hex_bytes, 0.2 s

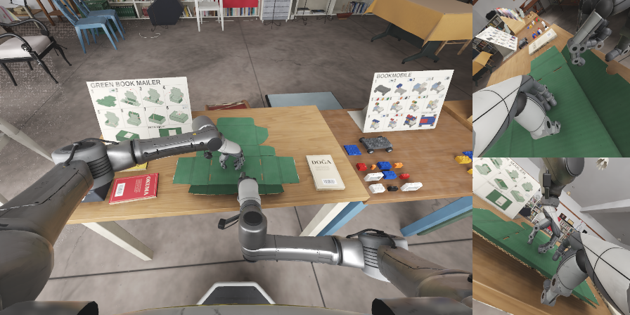R 28 637 367, 0 88 47, 0 -47 88, 28, tips 15 21 123, 17 84 124, 7 47 80, -11 43 71. L -23 659 496, -11 99 -2, -98 -11 -17, 32, tips 15 -27 134, 26 -76 135, 7 -75 136, -11 -76 131. Base. Head 0 50. Camera 680, 0 77 64, 100 0 0

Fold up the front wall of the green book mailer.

8027EE812800800800B478008008008008008008008008008008008007FF80480380080080099C800800800800800800800800800800800800800800800800800
